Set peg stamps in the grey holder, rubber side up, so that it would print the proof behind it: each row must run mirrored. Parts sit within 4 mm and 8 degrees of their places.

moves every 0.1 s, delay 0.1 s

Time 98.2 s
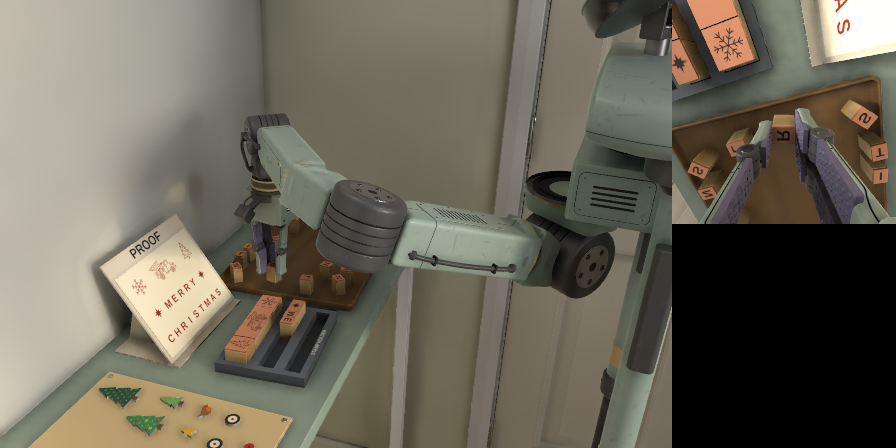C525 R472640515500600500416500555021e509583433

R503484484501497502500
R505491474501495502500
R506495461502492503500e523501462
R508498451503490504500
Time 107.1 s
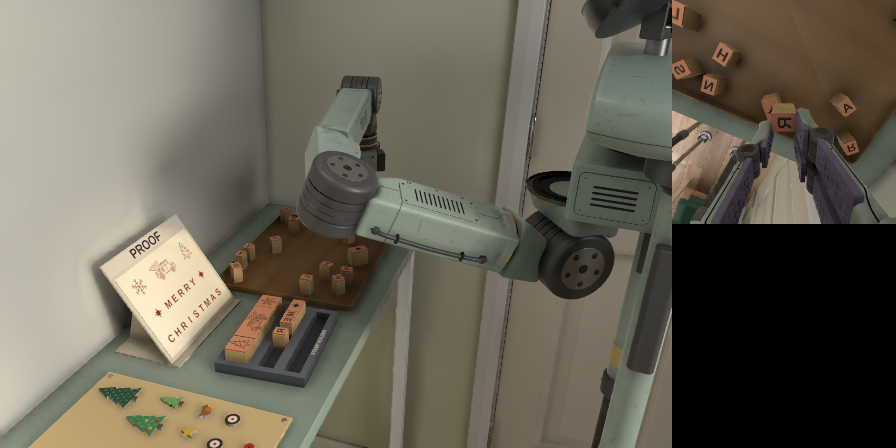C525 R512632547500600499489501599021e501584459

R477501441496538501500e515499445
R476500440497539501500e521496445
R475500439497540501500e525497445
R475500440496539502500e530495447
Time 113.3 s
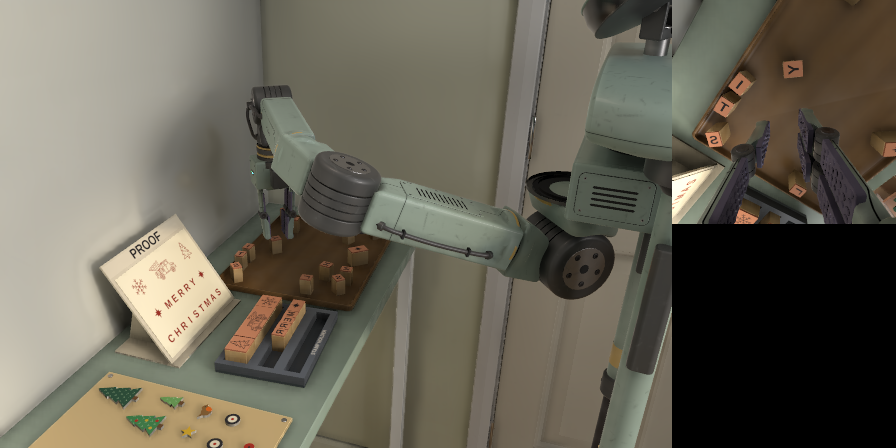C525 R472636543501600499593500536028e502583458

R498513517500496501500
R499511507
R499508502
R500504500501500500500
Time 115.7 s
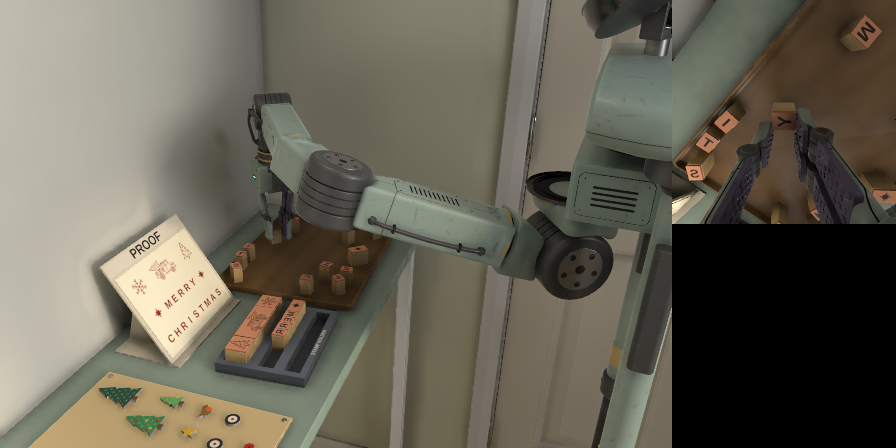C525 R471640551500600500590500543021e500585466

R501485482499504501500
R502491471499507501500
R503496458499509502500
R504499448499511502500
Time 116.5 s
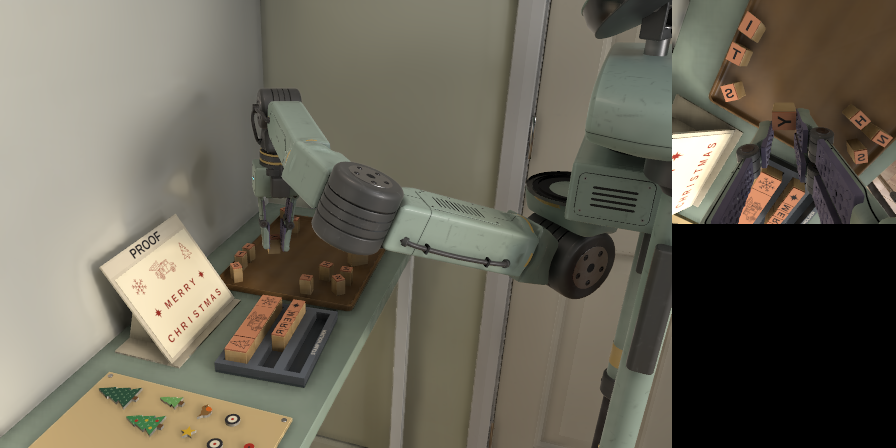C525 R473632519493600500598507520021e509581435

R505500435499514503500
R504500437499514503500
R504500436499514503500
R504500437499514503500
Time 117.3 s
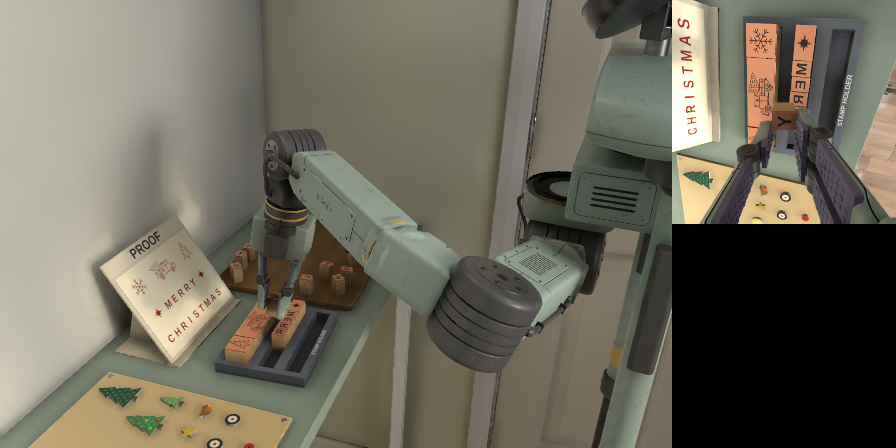C525 R477633466484599504596517479021e541592394

R501517489499502500500
R500520496500501500500
R500517500
R500512500
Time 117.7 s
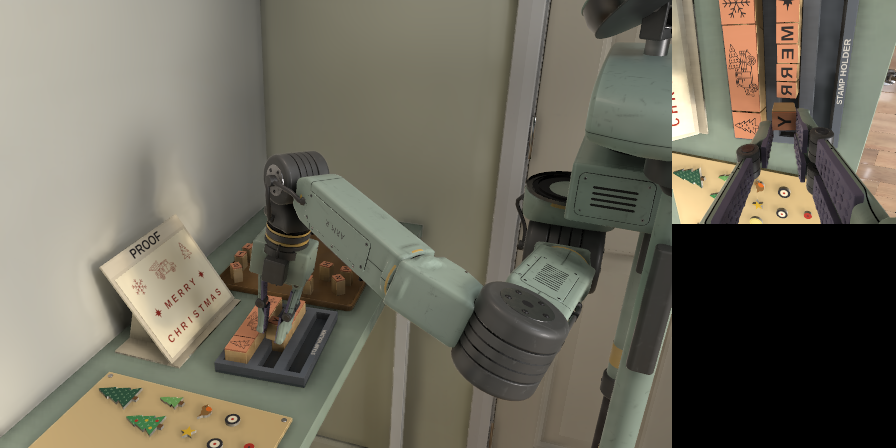C525 R477639460484599505595517474021e545597390

R500507500
hold
hold
hold
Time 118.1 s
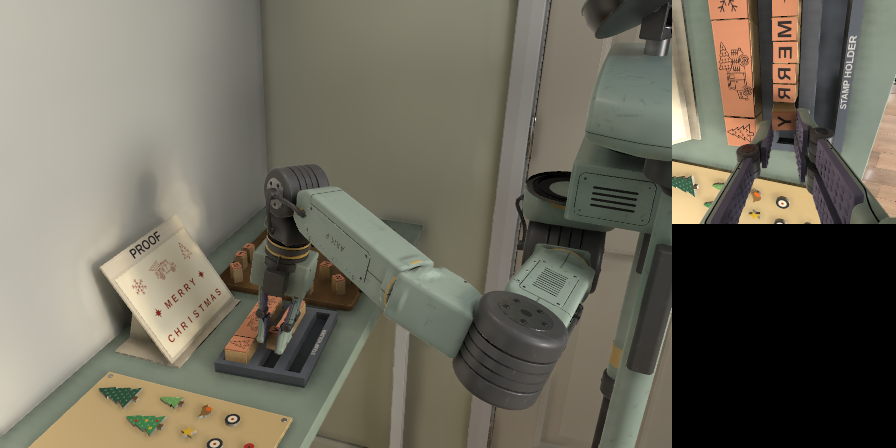C525 R477642460483598505595517474021e546599390

R500502499
R501504499500501500500
R502504499
R503502499
R501503500499500496500
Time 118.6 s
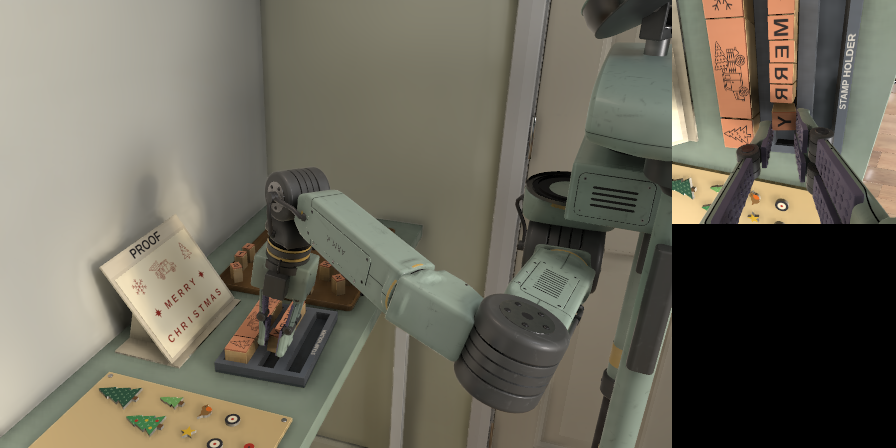C525 R478644460483598505595517474021e546599389

R498505502498500492500
R498507504497500490500
R498507504497500491500
R499504503497500493500
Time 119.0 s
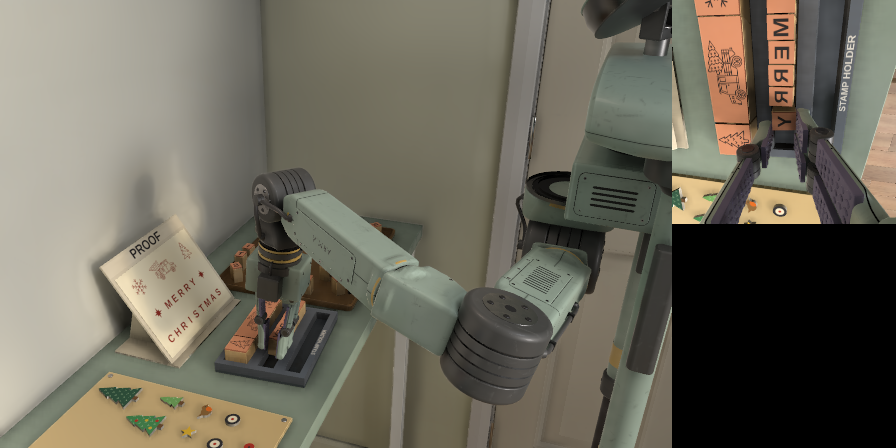C525 R477646461493600503596508474021e541598392

R499502502498500496500
hold
hold
hold
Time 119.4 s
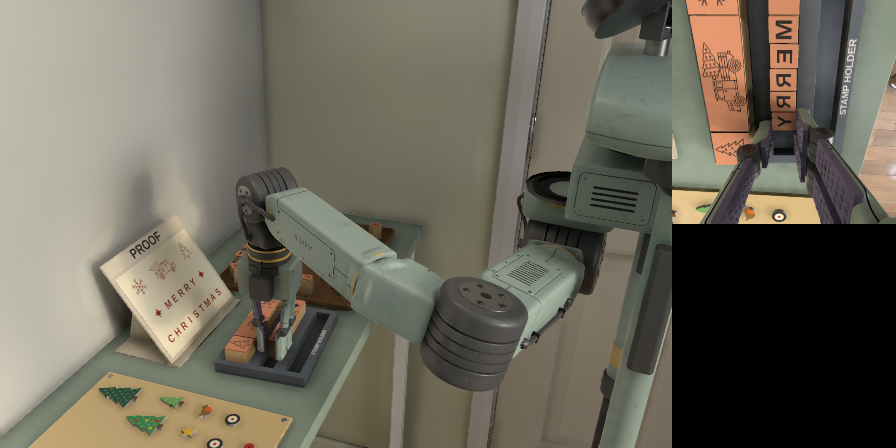C525 R477647461500600500596500474021e537597395

R500500500500500500510
R500500500500500500507
hold
hold
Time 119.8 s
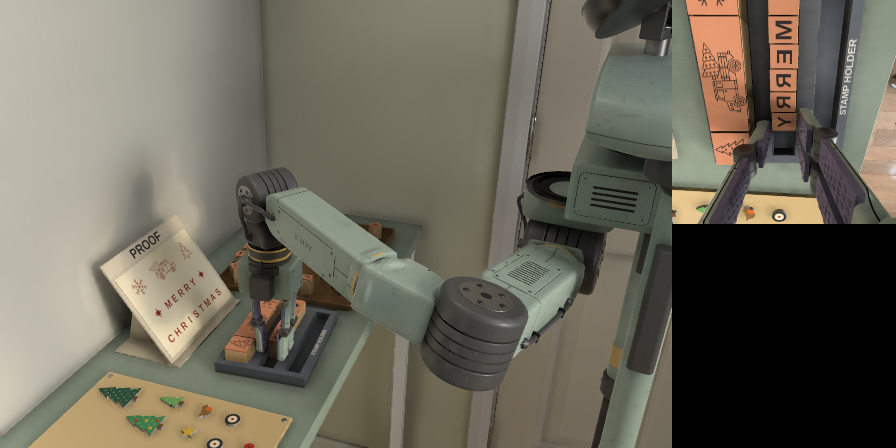C525 R477647461500600500596500474026e537597395

R500497500
R500493500
R500487501
R501482502500501500500
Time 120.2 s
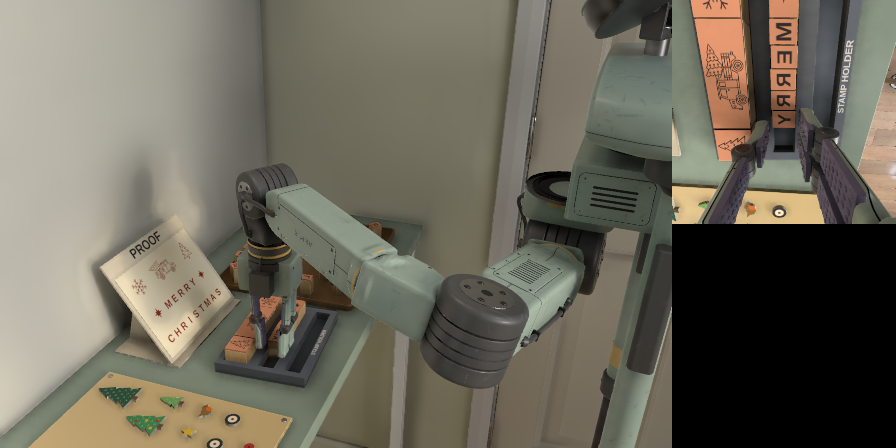C525 R477645461500600500596500474028e537596395

R503480507500503499500e498487504
R506481516500505499500e497477508
R511487527500508500500e494479510
R516493538500512500500
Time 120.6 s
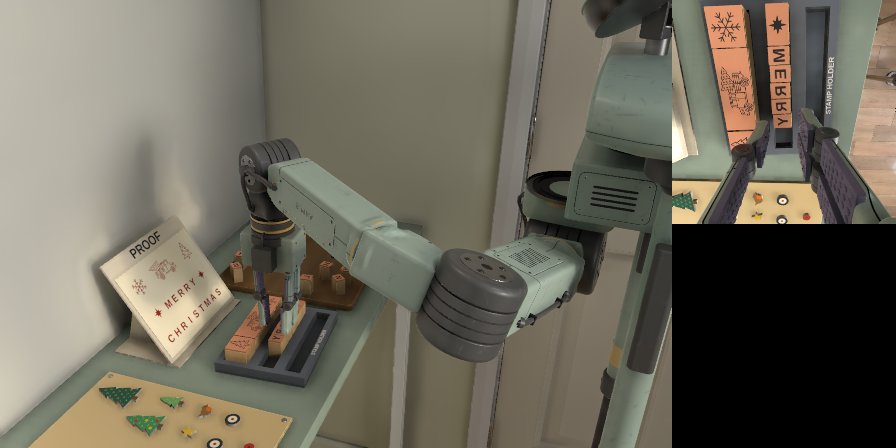C525 R478637465500600500595500470028e536590397

R519498546500515500500
R522500553501517500500
R524500557501518500500
R525500559500518500500
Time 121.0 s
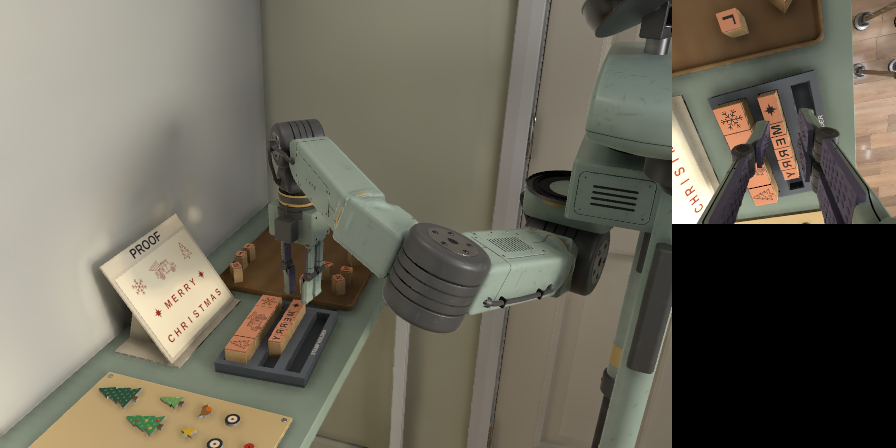C525 R488635488500600500585500447028e528586405

R525500559500518500500
R525500558501519499500
R524500557501519499500
R523500557501518500500e472504550
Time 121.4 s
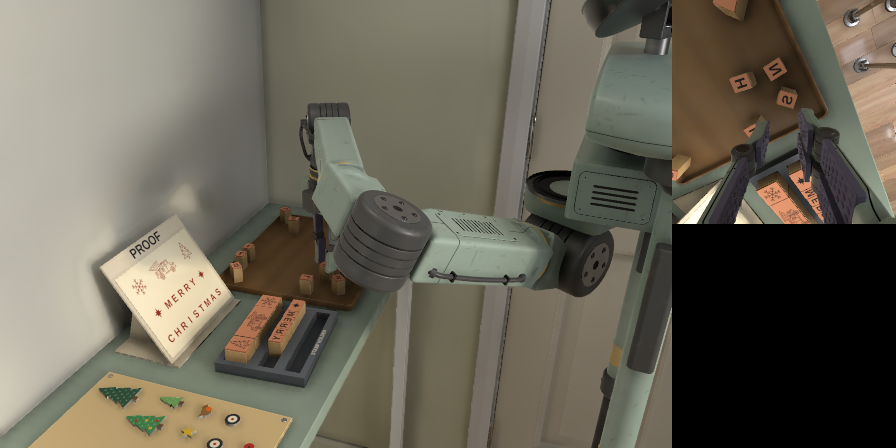C525 R499635514500600500566500425028e514584422

R522500553501517500500e476506550
R520501548501515500500
R516504538500512500500
R512509528500509500500
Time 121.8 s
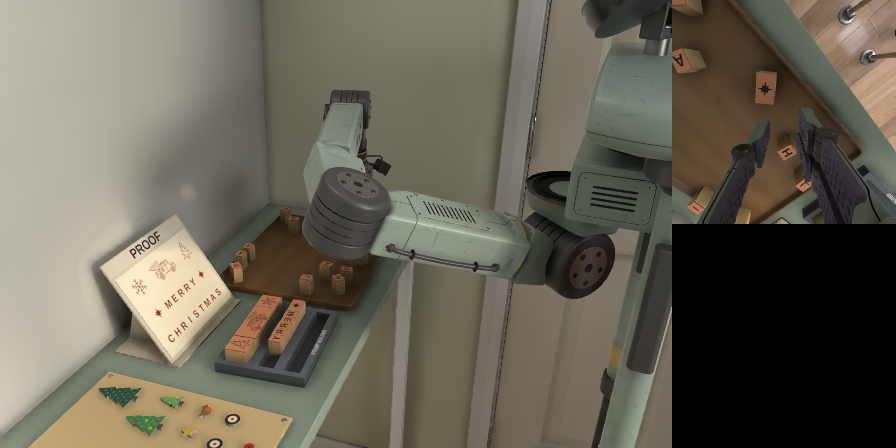C525 R507636534500600500548500412028e504585444

R507512517501505500500
R503512508501503500500
R501508502
R500503500
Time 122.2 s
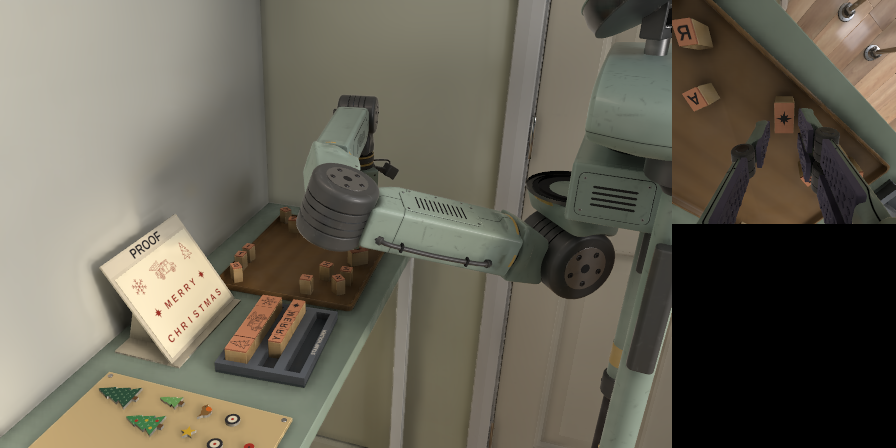C525 R511641542500600499539499408028e501586453

hold
hold
hold
R500505500
R500510499500499500500
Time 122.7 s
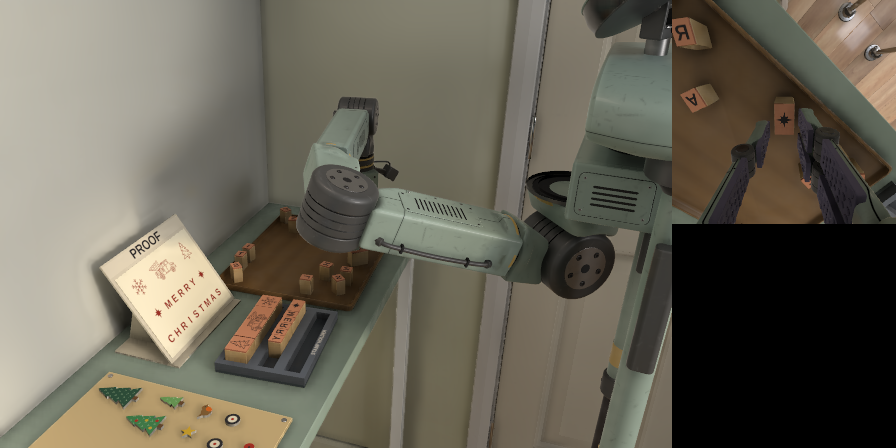C525 R511641542500600500539500408028e501587453

R500513499
R500514500
R500510500
R500505500500500500472
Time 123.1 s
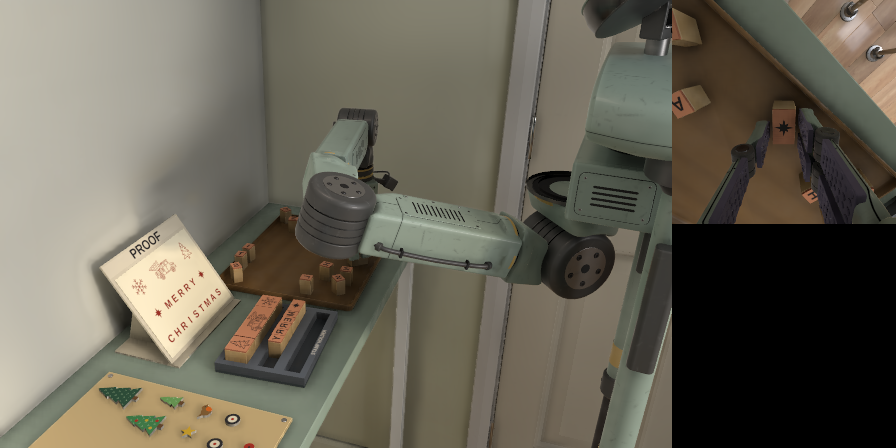C525 R511647542500600500540500408028e501589452

hold
hold
hold
hold
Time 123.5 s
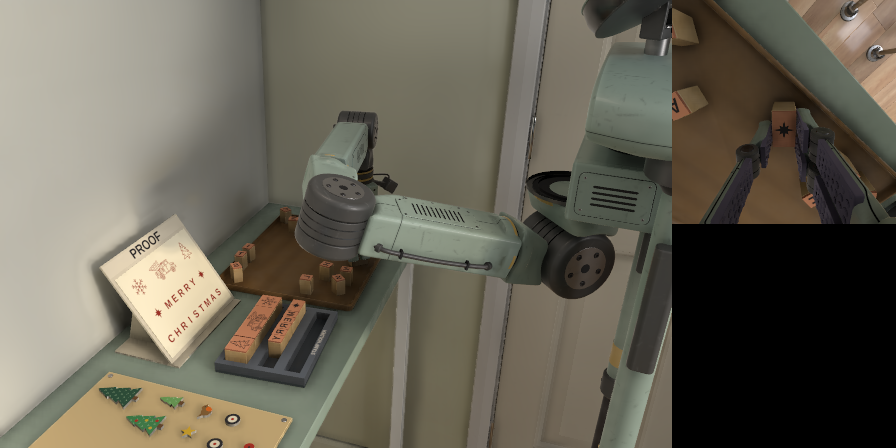C525 R511647542500600500540500408022e500590452

hold
R500499500
R500495500
R500489500
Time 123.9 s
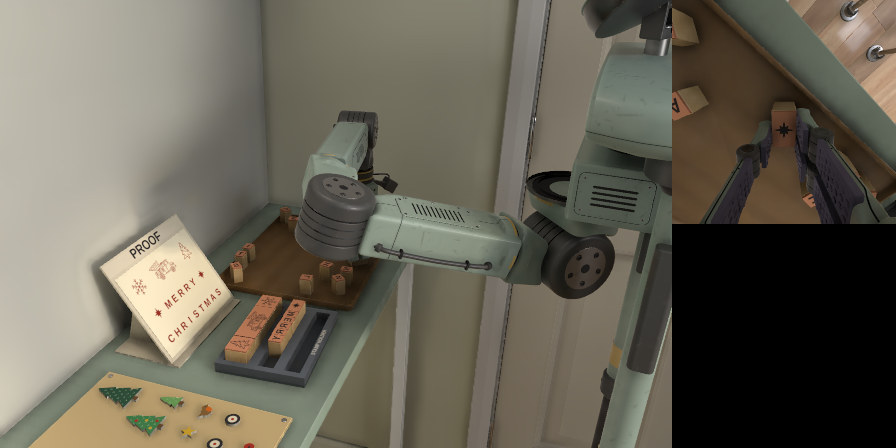C525 R511647542500600500540500408021e500590452

R500482500
R500476499
R499475497500499500500
R497478493501498500500
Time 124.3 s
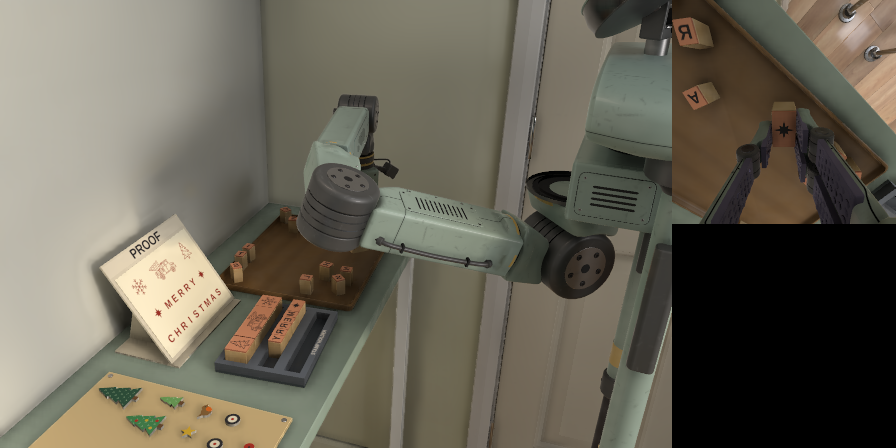C525 R511638542500600500540500408021e501586452

R493484483501495500500
R489491472501492501500
R484497460502488501500
R480500451502485501500
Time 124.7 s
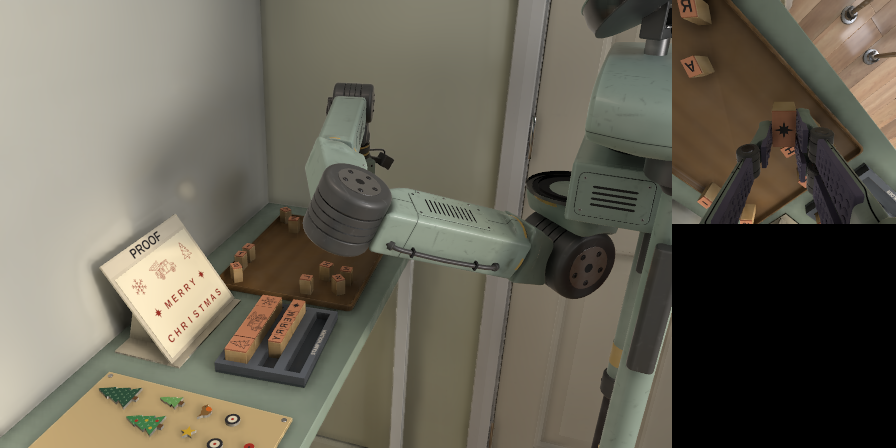C525 R507632532499600502549502413021e504583444

R477500445502484502500
R476500441502483502500
R477500440502482502500
R476500439502482502500
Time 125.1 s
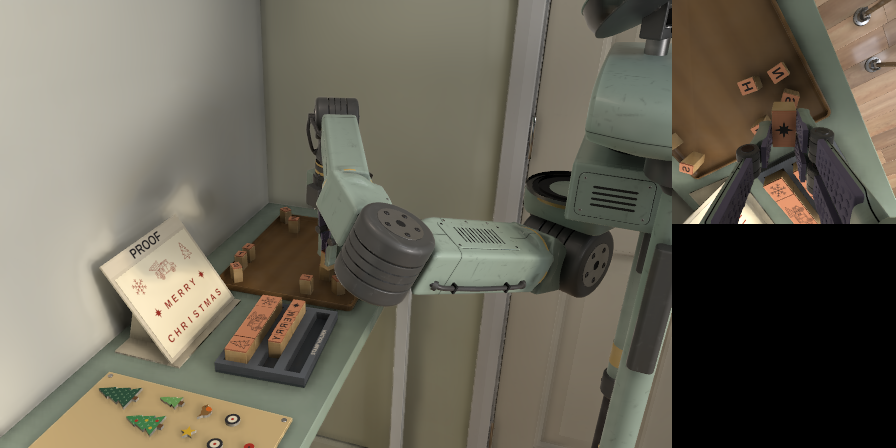C525 R498632511496600505566507426021e515587420

R476500440501482503500
R476500440501482503500
R476500440501482503500
R476500441501482503500
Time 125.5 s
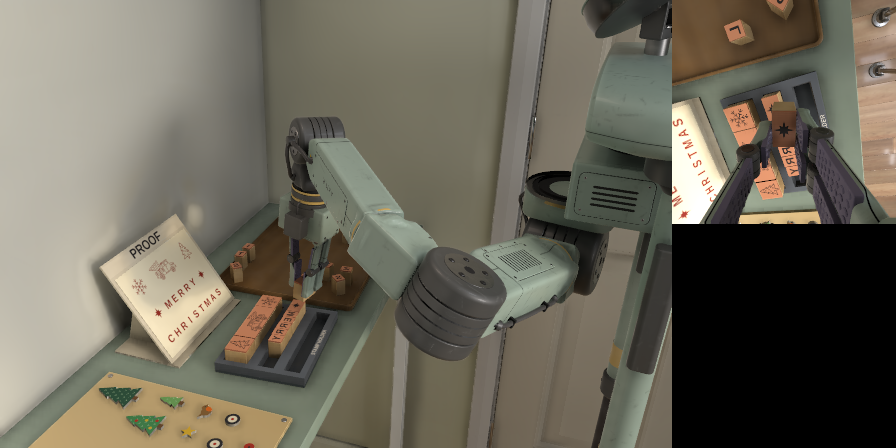C525 R488632484490599507584512447021e531592401

R479500448500484503500
R482501456500487503500
R487505469500491502500
R491510478500494501500
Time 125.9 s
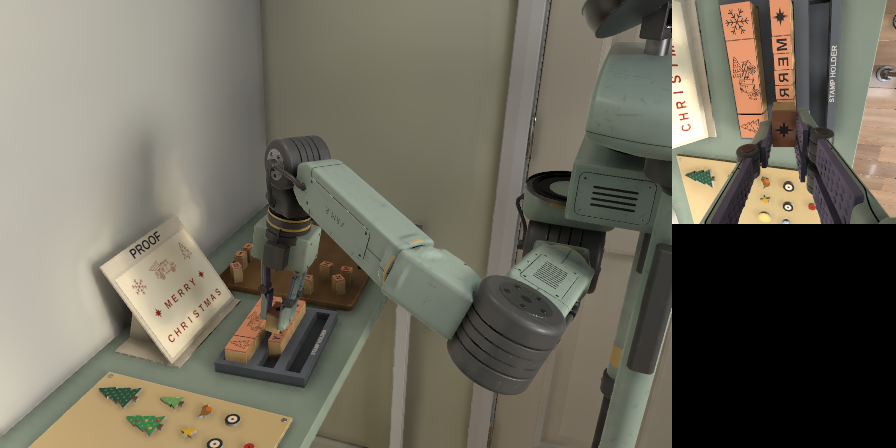C525 R478633459484599505594517470021e544595391

R495515489500497501500
R498519497
R500517501
R500512500
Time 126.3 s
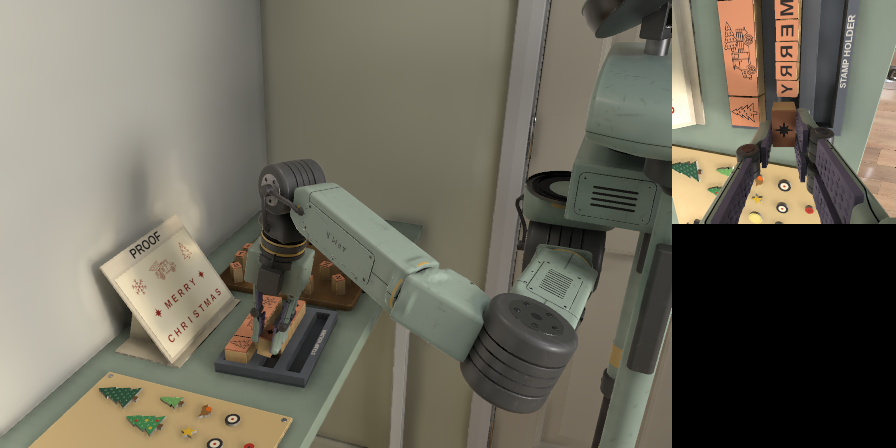C525 R476639455483598505595517474021e547599389

R500506500
hold
hold
hold
R501503502
